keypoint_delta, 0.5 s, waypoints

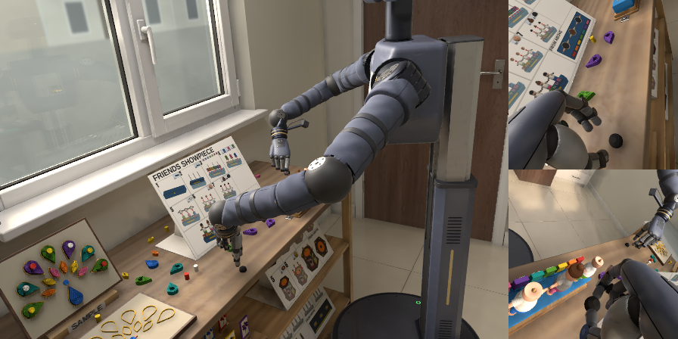R 62 587 1421, 0 100 -5, -5 -5 -100, 7, tips 18 32 106, 18 63 108, 6 45 63, -10 42 56, -22 42 51. L -116 655 998, 0 100 0, 7 0 -100, 32, tips 14 -23 125, 24 -71 125, 6 -70 125, -10 -40 66, -21 -39 60. Base. Camera 1443, -4 36 93, 99 10 0

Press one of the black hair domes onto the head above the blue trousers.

R574476515506498505496501521t501505498i501495498m500500500r500500500l501499501 L500500500500500495500500504t500500500i500500500m500500500r500500500l501500499 B500500500
